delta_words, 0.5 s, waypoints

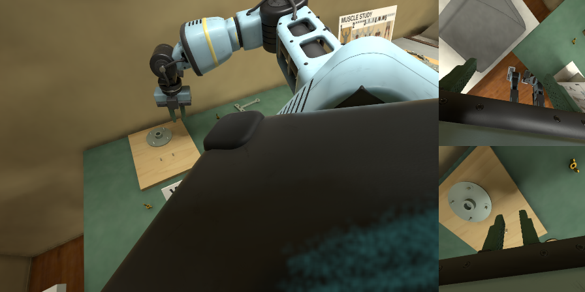R -151 419 461, 0 100 0, 100 0 8, 25. L -260 157 -188, -22 97 11, 47 1 88, 110. Base. Head -62 52. Camera 537, 0 79 62, 100 0 0

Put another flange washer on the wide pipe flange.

R right 66 up 13 away 10 cw 14 L right 0 B500500500
